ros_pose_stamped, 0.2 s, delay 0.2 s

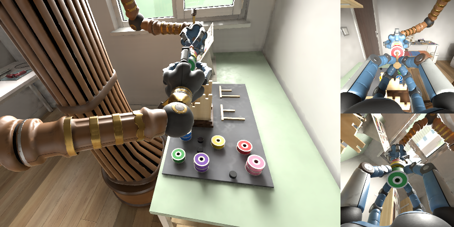R 434 -141 337, 5 100 -1, 0 1 100, 51, tips 0 -34 179, 35 1 179, 0 36 178, -35 0 179. L 441 34 337, -5 -100 2, -70 5 71, 16, tips 0 18 178, 18 0 178, 0 -18 178, -18 0 178. Base. Camera 470 -690 602, -17 73 -66, 99 13 -11
right_pose: {position: {x: 0.4335, y: -0.1414, z: 0.3369}, orientation: {x: 0.019, y: 0.711, z: 0.703, w: 0.016}}
right_gripper: {position: 0.0509}
right_thumb: {thumb_x: 0.0000, thumb_y: -0.0343, thumb_z: 0.1793}
right_index: {index_x: 0.0354, index_y: 0.0008, index_z: 0.1789}
right_middle: {middle_x: 0.0001, middle_y: 0.0362, middle_z: 0.1783}
right_ring: {ring_x: -0.0351, ring_y: 0.0002, ring_z: 0.1789}
left_pose: {position: {x: 0.4409, y: 0.0338, z: 0.3373}, orientation: {x: 0.639, y: -0.283, z: 0.256, w: 0.667}}
left_gripper: {position: 0.0159}
left_thumb: {thumb_x: 0.0000, thumb_y: 0.0179, thumb_z: 0.1780}
left_index: {index_x: 0.0177, index_y: -0.0001, index_z: 0.1782}
left_middle: {middle_x: 0.0000, middle_y: -0.0176, middle_z: 0.1781}
left_ring: {ring_x: -0.0176, ring_y: -0.0001, ring_z: 0.1779}
base: {forward: 0.0000, left: 0.0000, turn_left: 0.000}

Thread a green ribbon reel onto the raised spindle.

right_pose: {position: {x: 0.4340, y: -0.1259, z: 0.3352}, orientation: {x: 0.019, y: 0.708, z: 0.705, w: 0.015}}
right_gripper: {position: 0.0360}
right_thumb: {thumb_x: 0.0000, thumb_y: -0.0208, thumb_z: 0.1739}
right_index: {index_x: 0.0158, index_y: 0.0004, index_z: 0.1704}
right_middle: {middle_x: 0.0004, middle_y: 0.0192, middle_z: 0.1713}
right_ring: {ring_x: -0.0160, ring_y: -0.0010, ring_z: 0.1708}
left_pose: {position: {x: 0.4412, y: 0.0340, z: 0.3374}, orientation: {x: 0.638, y: -0.283, z: 0.257, w: 0.669}}
left_gripper: {position: 0.0013}
left_thumb: {thumb_x: 0.0000, thumb_y: 0.0039, thumb_z: 0.1700}
left_index: {index_x: -0.0057, index_y: -0.0009, index_z: 0.1637}
left_middle: {middle_x: 0.0018, middle_y: 0.0044, middle_z: 0.1642}
left_ring: {ring_x: 0.0035, ring_y: -0.0022, ring_z: 0.1649}
base: {forward: 0.0000, left: -0.0002, turn_left: 0.000}
